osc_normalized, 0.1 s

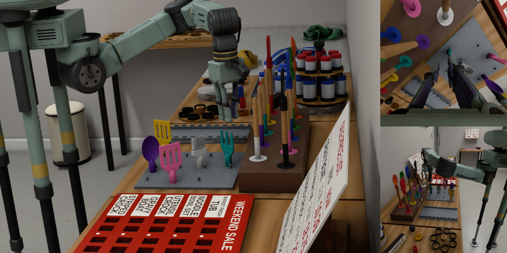R 657 -149 153, 1 0 -100, -77 -64 -1, 18. Base. Camera 757 -1766 655, -12 94 -31, 99 10 -8

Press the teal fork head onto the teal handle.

[-0.020, -0.022, -0.031, 0.000, -0.009, 0.018, 0.70, 0.000, 0.000, 0.000]
